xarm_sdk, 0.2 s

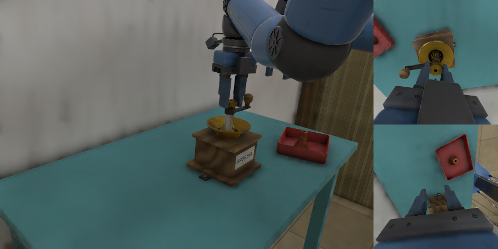R 558 -229 228, 0 0 -100, -97 -24 0, 44. L 510 -4 183, 0 0 -100, 16 99 0, 30. Base. Camera -11 501 391, 76 -54 -36, -57 -82 5
right.set_servo_cartesian([557.9, -228.7, 227.5, -180.0, 0.0, -75.9])
right.set_gripper_position(399)
left.set_servo_cartesian([510.1, -4.3, 182.8, 180.0, -0.2, 170.9])
left.set_gripper_position(275)
base.move(0.0, 0.0, 0.0)

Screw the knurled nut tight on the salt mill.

right.set_servo_cartesian([558.3, -228.5, 227.4, -179.9, 0.0, -75.9])
left.set_servo_cartesian([510.0, -3.4, 182.4, 180.0, -0.2, 170.9])
left.set_gripper_position(374)
base.move(-0.1, 0.1, 0.0)
